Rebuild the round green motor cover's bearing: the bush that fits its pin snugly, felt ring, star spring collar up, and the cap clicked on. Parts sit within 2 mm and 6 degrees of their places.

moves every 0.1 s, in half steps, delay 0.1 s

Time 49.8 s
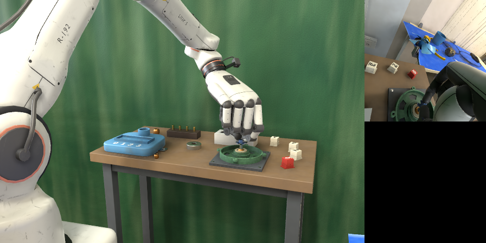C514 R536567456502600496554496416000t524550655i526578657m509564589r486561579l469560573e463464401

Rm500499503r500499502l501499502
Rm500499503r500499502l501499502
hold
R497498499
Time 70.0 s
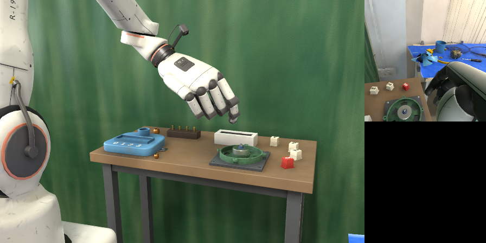C514 R521548450540588525558496419041t521523670i521610671m508562605r486557594l469556585e441447373

hold
hold
hold
hold
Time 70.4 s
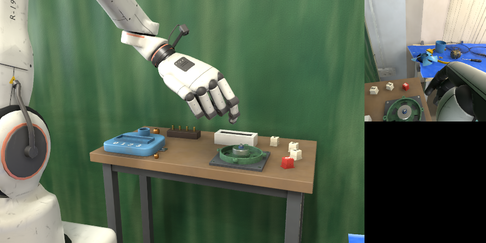C514 R521548450540588524558496419041t521523670i521610671m508562605r486557594l469556585e441447373

hold
hold
hold
hold
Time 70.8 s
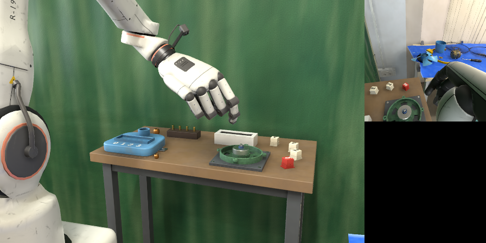C514 R521548450540588524558496419041t521523670i521610671m508562605r486557594l469556585e441447373

done
